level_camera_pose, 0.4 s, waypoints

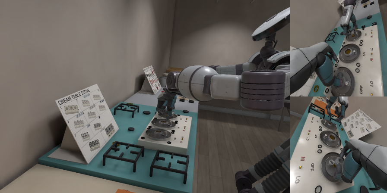R 187 448 1441, -1 100 -1, -70 -2 -72, 16, tips 24 33 133, 25 84 135, 9 55 79. L 135 392 1160, 0 100 0, 43 0 -90, 35, tips 23 -20 139, 23 -96 141, 9 -54 92. Base. Camera 532, 2 24 97, 100 -8 0
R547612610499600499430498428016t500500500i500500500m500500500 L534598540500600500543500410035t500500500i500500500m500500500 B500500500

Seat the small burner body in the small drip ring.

R547613610499600497434497425001t500507498i501491497m500499500 Lt500499500i500500499m500500501
